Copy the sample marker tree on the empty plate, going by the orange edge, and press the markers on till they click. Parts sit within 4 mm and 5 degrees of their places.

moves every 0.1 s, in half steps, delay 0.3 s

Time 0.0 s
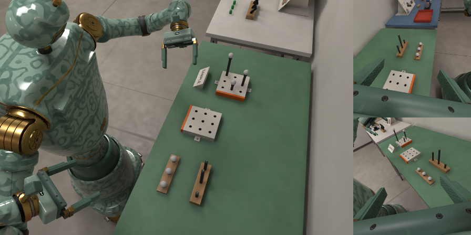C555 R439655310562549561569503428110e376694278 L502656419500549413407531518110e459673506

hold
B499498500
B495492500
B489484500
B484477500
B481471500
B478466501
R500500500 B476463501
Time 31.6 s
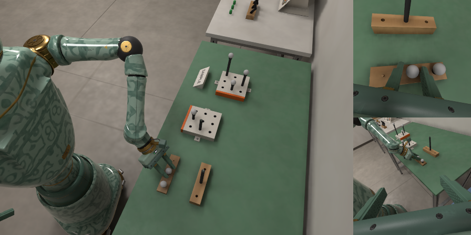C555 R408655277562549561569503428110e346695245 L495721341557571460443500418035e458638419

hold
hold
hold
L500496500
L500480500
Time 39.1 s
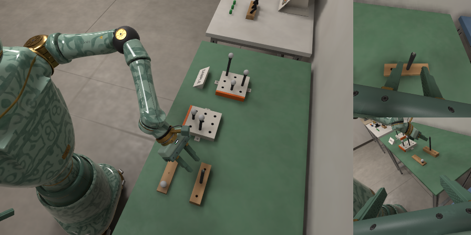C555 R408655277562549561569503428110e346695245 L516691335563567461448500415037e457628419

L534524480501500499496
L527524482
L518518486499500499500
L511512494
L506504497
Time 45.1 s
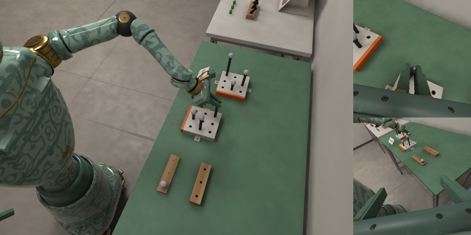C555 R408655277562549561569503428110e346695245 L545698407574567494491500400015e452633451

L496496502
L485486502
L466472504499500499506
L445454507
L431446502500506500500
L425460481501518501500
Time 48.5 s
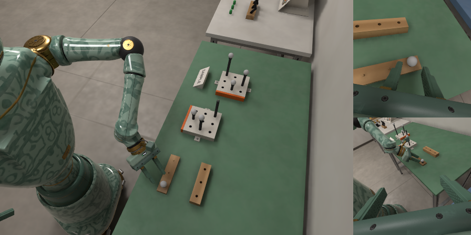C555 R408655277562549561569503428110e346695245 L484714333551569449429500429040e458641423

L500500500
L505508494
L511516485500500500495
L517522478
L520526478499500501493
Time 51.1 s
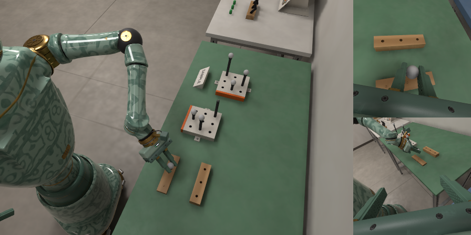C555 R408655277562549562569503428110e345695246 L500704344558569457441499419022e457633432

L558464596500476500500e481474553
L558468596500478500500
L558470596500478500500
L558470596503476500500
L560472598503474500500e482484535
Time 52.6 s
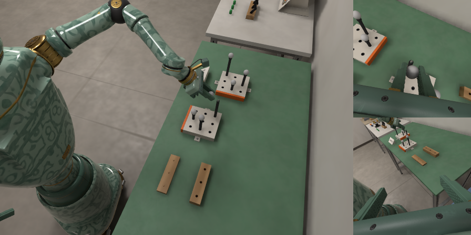C555 R408655277562549561569503428110e346695245 L536685408572569494492500400022e447624457

hold
hold
L499498499
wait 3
L515500498
L532504497
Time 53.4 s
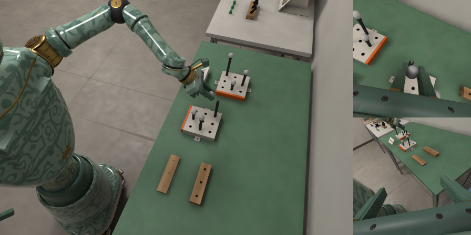C555 R408655277562549561569503428110e346695245 L536684408572569494492500400022e447623457

L538508497
L535512497499500499500
L521514498
L508514500
L501514501
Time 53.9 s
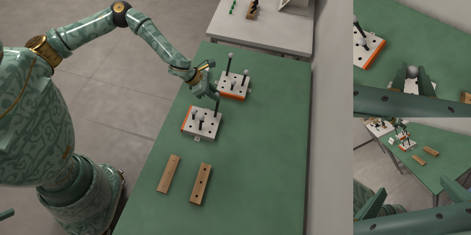C555 R408655277562549561569503428110e346695245 L543686407572570494492500400022e450626452

L499512501
L497508500
hold
hold
hold
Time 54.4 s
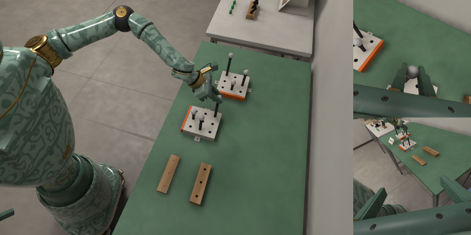C555 R408655277562549561569503428110e346695245 L545689407572569494492499400022e451629451

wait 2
L501508501500500503500
L501516501
L500522500500500503500
L500526500502500504500
L501526501
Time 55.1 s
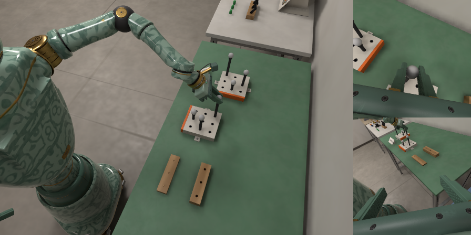C555 R408655277562549561569503428110e346695245 L545690407572569493492499400022e451629451

hold
hold
L500516503
L500506503499498501500
L499502501
L499500501500500500512
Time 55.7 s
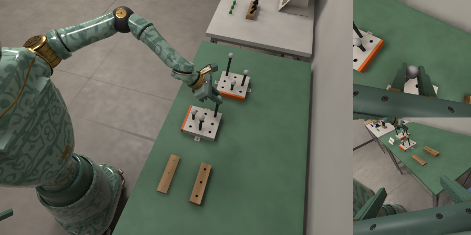C555 R407655277562549561569503428110e346695245 L545690407572569494492500400022e451629451

hold
hold
hold
L497496500
L487486502
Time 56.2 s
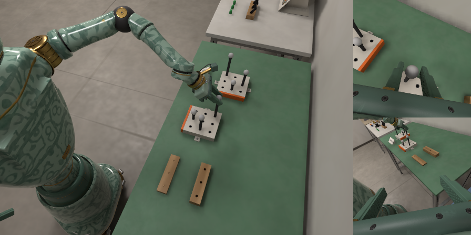C555 R408655277562549561569503428110e346695245 L545690407572569494492499400034e451629451

L473474503500500500507e488474516
L455458505
L439446507500500500514
L427444509
L423446511500500500511
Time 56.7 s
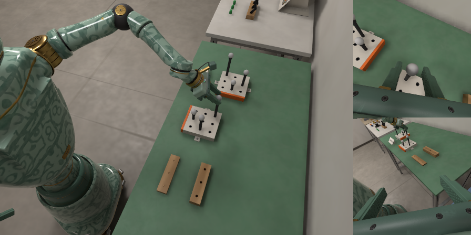C555 R408655277562549561569503428110e346695245 L541686407572569494492499400041e448624455

L424450509
L431456507501500501504e464486543
L446466505
L466478504
L485490502
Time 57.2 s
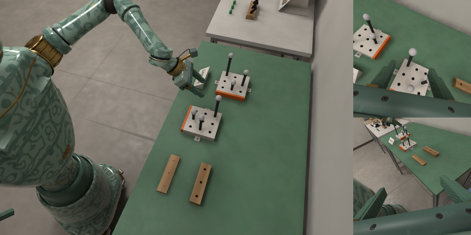C555 R408655277562549562569503428110e346695245 L522673409572569494492499400070e437617467

hold
hold
hold
hold
hold
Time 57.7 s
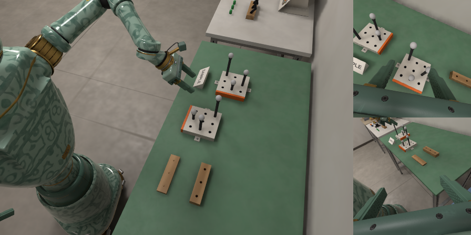C555 R408655277562549561569503428110e346695245 L516669410572569494492500400070e435616470

hold
hold
hold
hold
hold
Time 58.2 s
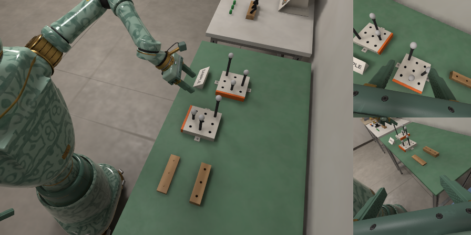C555 R408655277562549561569503428110e346695245 L516669410572569494492500400070e435616470

hold
hold
hold
hold
hold
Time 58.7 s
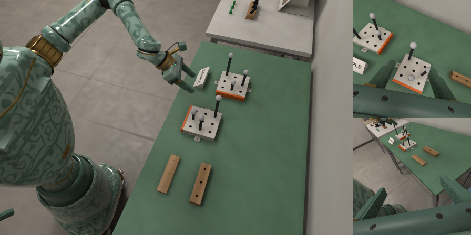C555 R408655277562549561569503428110e346695245 L516669410572569494492500400070e435616470

done
